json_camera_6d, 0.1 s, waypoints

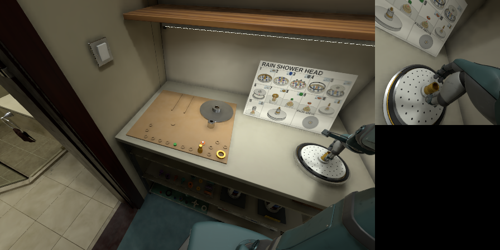R 580 117 591, 1 70 72, 77 -46 44, 48, tips 15 15 124, 24 78 125, 6 78 126. Base. Camera 581, 0 -70 -72
{"arm": {"position": [0.580, 0.117, 0.591], "rotation": [-0.637, -0.551, 0.539, 0.771, -0.460, 0.440], "gripper": 0.048, "thumb": [0.015, 0.015, 0.124], "index": [0.024, 0.078, 0.125], "middle": [0.006, 0.078, 0.126]}, "base": [0.000, 0.000, 0.000]}

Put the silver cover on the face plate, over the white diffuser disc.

{"arm": {"position": [0.580, 0.099, 0.572], "rotation": [-0.646, -0.546, 0.533, 0.763, -0.465, 0.449], "gripper": 0.048, "thumb": [0.015, 0.015, 0.124], "index": [0.024, 0.078, 0.125], "middle": [0.006, 0.078, 0.125]}, "base": [0.000, 0.000, 0.000]}
